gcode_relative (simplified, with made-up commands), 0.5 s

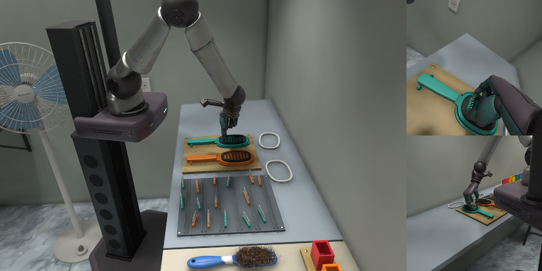R 366 162 41, -9 -6 -99, -27 96 -4, 14, tips 15 26 124, 15 66 125, 6 43 73, -10 40 64, -22 39 59. Base. Camera 604 -876 647, -26 83 -49, 96 27 -6

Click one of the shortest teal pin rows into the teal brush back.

G91 G1 X-0.9 Y-1.1 Z-1.5 A1.6 B-2.1 C0.3 S0.0
M100 (thumb) -0.2 1.1 -1.4
M100 (index) -0.1 -0.8 -1.2
M100 (little) 0.8 0.0 -1.0
